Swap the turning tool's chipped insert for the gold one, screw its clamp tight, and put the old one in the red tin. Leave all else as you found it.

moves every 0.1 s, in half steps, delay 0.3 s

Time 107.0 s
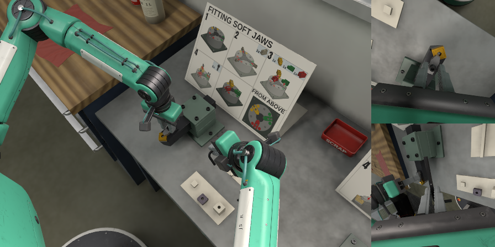C557 R495691348453571553547571447006e497654229 L461710378500600500414500552021e382627420

L497498500500400500500
L497498500502438499500
L497498500502478499500
hold
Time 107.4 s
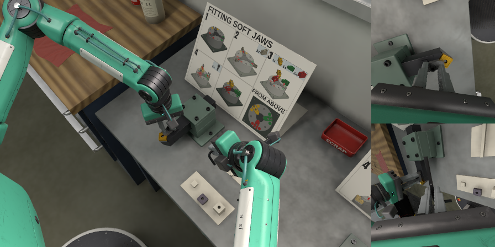C557 R495691348453571553547571447006e497654229 L461710378499600500404499474021e383622417

L499498498500500500479
hold
hold
hold
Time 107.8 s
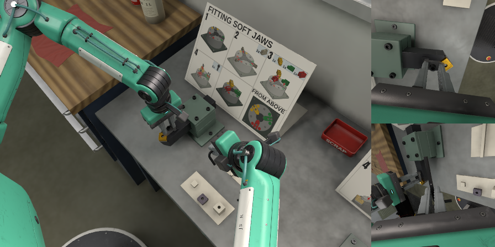C557 R495691348453571553547571447006e497654229 L461709378500600500420500440021e383620416

L497498500500508500500
L497498500500546500500e504512505
L497498500500584500500
L497498500500604500500e502528513
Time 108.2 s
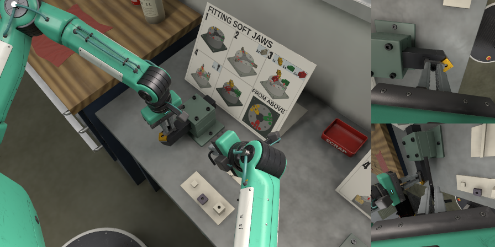C557 R495691348453571553547571447006e497654229 L461709378500600500420500440012e383620416

L498498497498608501500
L498498497498608501500e502528513
L498498497497606500500
L496498498499606498500e502524509
